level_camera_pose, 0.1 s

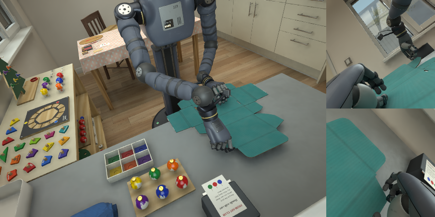R 115 616 456, -9 98 15, 49 18 -86, 32, tips 15 14 109, 16 78 109, 6 43 75, -10 40 66, -21 39 60. L 182 628 720, 25 56 -79, -18 83 54, 6, tips 15 -36 124, 21 -58 125, 4 -57 126, -13 -58 122, -28 -60 110. Base. Camera 1410, -12 65 75, 98 17 0
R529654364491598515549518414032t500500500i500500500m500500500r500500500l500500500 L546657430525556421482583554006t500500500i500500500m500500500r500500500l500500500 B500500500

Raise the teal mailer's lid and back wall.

R530655365491598516550519415025i502487496m500500499 L546660430525557422482582555040t500535502
